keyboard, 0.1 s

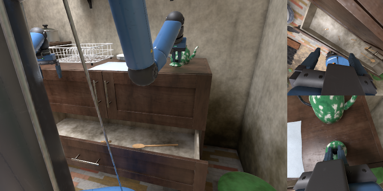R 175 148 876, 17 83 53, 95 0 -31, 19. L -543 220 888, 1 100 4, 99 -1 11, 94. Base. Camera 1010, -1 38 93, 100 4 0

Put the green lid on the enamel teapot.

R> d3 r18 w10 x19
